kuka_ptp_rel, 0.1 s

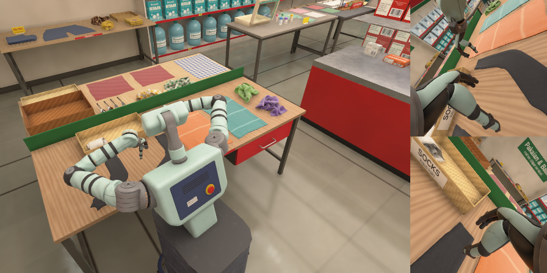R joints 104 73 -84 110 -138 74 -131, 615 -205 847, 0 0 -100, 100 0 0, 50, tips 13 8 105, 17 71 105, 4 71 106. L joints 91 49 -58 123 89 -89 74, 482 -4 863, 0 0 -100, -69 72 0, 81, tips 13 10 103, 18 -89 104, 3 -90 105. Torso joints 111. Base. Camera -509 390 1814, 58 -50 -64, -65 -76 0

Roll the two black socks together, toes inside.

R: PTP_REL {A1 0.14, A2 -0.27, A3 -0.01, A4 0.00, A5 -0.13, A6 0.24, A7 0.16}
R: GRIP(50.4)
L: PTP_REL {A1 0.03, A2 0.01, A3 0.00, A4 0.06, A5 0.01, A6 -0.04, A7 0.08}
SET_base({forward -0.1, left -2.1, turn_left 0.01})
